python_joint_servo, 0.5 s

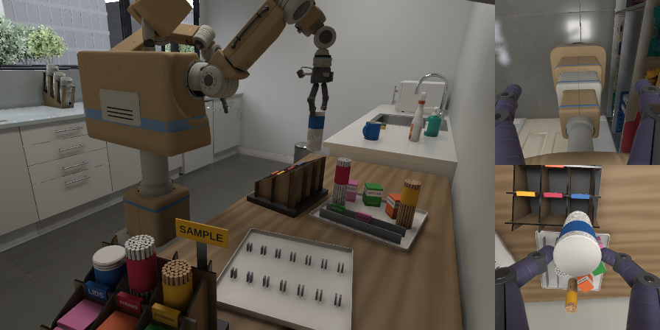R joints -4 138 3 104 -72 44 121, 288 -507 1155, -1 -1 -100, 99 -13 -1, 47, tips 0 -33 146, 0 31 146. L joints 131 -13 -107 79 -72 43 -87, 348 -5 1112, 0 0 -100, 0 -100 0, 126, tips 0 75 146, 0 -74 147. Torso joints 542. Base. Camera -720 -841 1309, 81 49 -32, 52 -85 3
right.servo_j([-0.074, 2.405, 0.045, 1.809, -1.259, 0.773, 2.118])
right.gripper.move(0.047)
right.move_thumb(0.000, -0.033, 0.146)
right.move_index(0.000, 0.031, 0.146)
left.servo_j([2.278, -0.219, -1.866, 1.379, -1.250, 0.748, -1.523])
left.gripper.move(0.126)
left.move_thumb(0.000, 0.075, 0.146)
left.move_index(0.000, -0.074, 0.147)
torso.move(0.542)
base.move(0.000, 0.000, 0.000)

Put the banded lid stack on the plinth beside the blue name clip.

right.servo_j([-0.101, 2.355, 0.097, 1.889, -1.222, 0.714, 2.229])
right.gripper.move(0.032)
right.move_thumb(0.000, -0.023, 0.144)
right.move_index(0.000, 0.018, 0.143)
left.servo_j([2.278, -0.217, -1.865, 1.382, -1.250, 0.747, -1.522])
